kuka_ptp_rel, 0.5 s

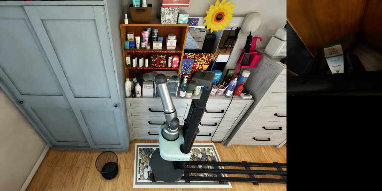R joints 54 27 -10 97 95 23 78, 443 -578 1038, 67 -53 -51, -64 -77 -3, 51. Torso joints 450. Base. Camera 264 768 1961, 3 -76 -65, -100 -3 0

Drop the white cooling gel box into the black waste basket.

PTP_REL {A1 -0.06, A2 -0.09, A3 0.02, A4 0.28, A5 1.30, A6 -0.25, A7 -1.61}
GRIP(23.5)
